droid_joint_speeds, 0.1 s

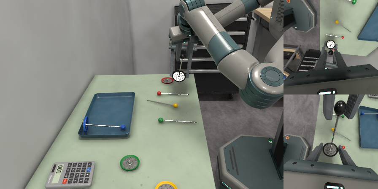R joints 55 5 -60 100 -124 93 -17, 553 153 108, 8 41 -91, 99 5 11, 67. L joints 52 52 -36 121 -89 92 171, 537 218 229, 12 -49 -86, 93 37 -8, 33. Torso joints 776. Camera 508 1147 609, 20 -83 -52, -98 -19 -7

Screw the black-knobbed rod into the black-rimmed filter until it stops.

[0.00, 0.00, 0.00, 0.00, 0.00, 0.00, 0.00, 0.56, 0.04, -0.03, -0.04, 0.00, -0.03, 0.05, -0.03, 1.00, 0.000]
